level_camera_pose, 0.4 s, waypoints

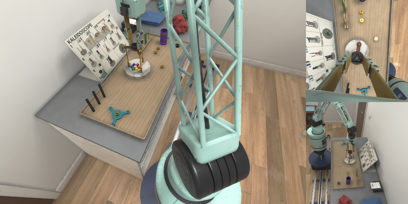R -105 499 773, 0 100 0, 84 0 -54, 47. Base. Camera 718, 0 82 58, 100 0 0
R474625443500600500584500446047 B500500500

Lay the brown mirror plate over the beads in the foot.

R474639443500600500584500446040
